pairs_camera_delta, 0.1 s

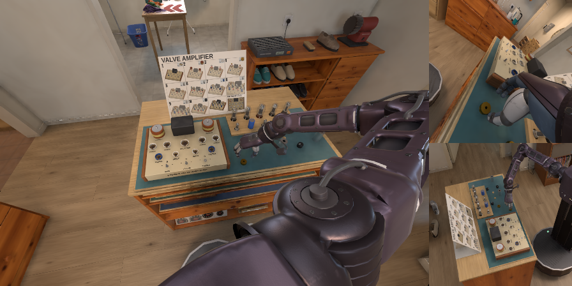R 125 48 646, 0 60 80, -100 -7 6, 40, tips 13 13 105, 20 65 105, 5 66 105, -8 34 56, -18 33 50. Base. Head -35 53. Camera 612, 0 -61 -79

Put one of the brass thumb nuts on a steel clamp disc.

position x=+0 y=+19 z=+25 rotation rx=-0.1 ry=+0.0 rz=+0.0 grip=-13 thumb thumb_x=+0 thumb_y=+7 thumb_z=+0 index index_x=+0 index_y=-3 index_z=+0 middle middle_x=+0 middle_y=-3 middle_z=+0 ring ring_x=+0 ring_y=+0 ring_z=+0 little little_x=+1 little_y=+0 little_z=-1 | base forward=+0 left=+0 turn_left=+0.0
